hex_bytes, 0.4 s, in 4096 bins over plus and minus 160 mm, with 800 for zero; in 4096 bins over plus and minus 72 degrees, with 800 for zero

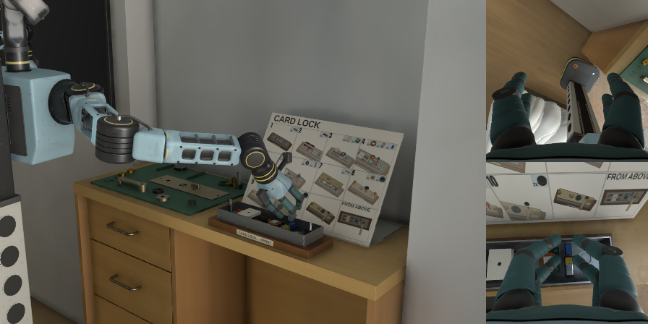R 117 532 1434, 43 80 41, 73 -4 -69, 15, tips 19 -15 131, 19 16 131, -19 16 131, -19 -18 132. L -727 356 2018, 0 100 0, 98 0 -18, 112, tips 19 66 131, 19 -66 131, -19 -66 131, -19 66 131. Base. Camera 613, 0 27 96, 100 0 0

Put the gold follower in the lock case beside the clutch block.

88E6BF735810768804C0780079C7FF8008627FD80085E7FE8007A67FD7FF8077FF800800800000800800800800800800800800800800800800800800800
